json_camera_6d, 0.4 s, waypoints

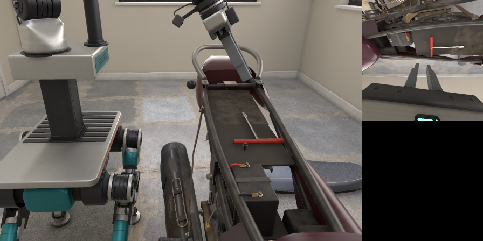R 162 -119 709, 51 82 28, 20 -42 88, 26. Camera 1145, 0 -90 -43
{"arm": {"position": [0.162, -0.119, 0.709], "rotation": [-0.838, 0.392, 0.380, 0.201, -0.425, 0.883], "gripper": 0.026}}

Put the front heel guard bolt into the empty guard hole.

{"arm": {"position": [0.169, -0.121, 0.713], "rotation": [-0.835, 0.412, 0.364, 0.178, -0.424, 0.888], "gripper": 0.023}}
